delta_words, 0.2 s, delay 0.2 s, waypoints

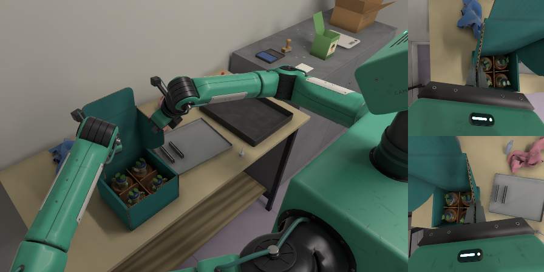R -124 650 740, -42 86 28, 55 0 83, 3. L -274 649 593, -27 86 43, 84 -1 54, 3. Base. Camera 906, 3 68 74, 100 -4 0

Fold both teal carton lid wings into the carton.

R left 6 down 2 near 14 tipnear 2 tipleft 2 open 3 L right 12 down 2 away 6 tipaway 2 cw 1 tipright 3 open 3 B500500500
